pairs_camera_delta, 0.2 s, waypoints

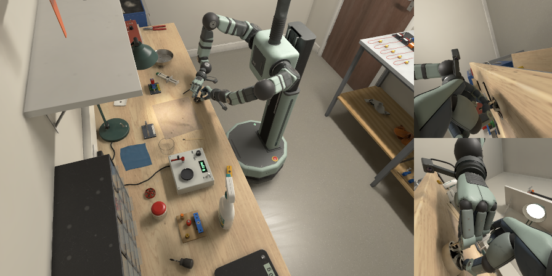R -72 -240 1545, -35 92 16, -15 11 -98, 41, tips 14 3 104, 13 76 106, 5 37 63, -8 34 56. L -40 -236 1565, -82 32 48, -2 81 -58, 0, tips 15 -32 90, 16 -44 92, 5 -37 55, -9 -35 48. Base. Camera 1115, 2 -62 -79

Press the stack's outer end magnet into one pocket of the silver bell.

R: position x=+0 y=+0 z=+0 rotation rx=-0.1 ry=+0.0 rz=+0.0 grip=+1 thumb thumb_x=+0 thumb_y=-2 thumb_z=+0 index index_x=-1 index_y=+0 index_z=-1 middle middle_x=+0 middle_y=+0 middle_z=+1 ring ring_x=+0 ring_y=+0 ring_z=+0 | L: position x=-1 y=+0 z=+1 grip=+1 thumb thumb_x=+0 thumb_y=-4 thumb_z=-2 index index_x=+1 index_y=+4 index_z=-2 middle middle_x=+0 middle_y=+0 middle_z=+0 ring ring_x=+0 ring_y=+0 ring_z=+0
